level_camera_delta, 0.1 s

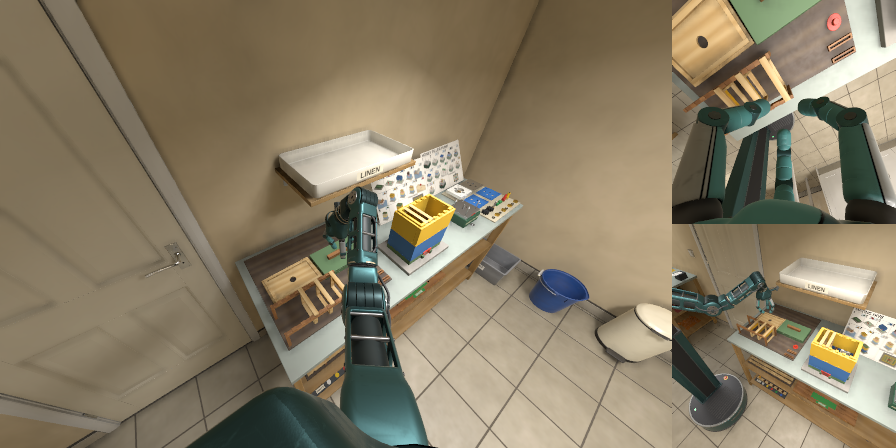R 20 587 528, 6 100 5, 91 -3 -42, 37, tips 0 -27 153, 23 13 153, -24 14 153. Base. Head 55 42. Camera 1741, 0 67 74, 100 0 0

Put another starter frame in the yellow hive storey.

R501501501500500500501t500500500i500500500m499500500 B461500500
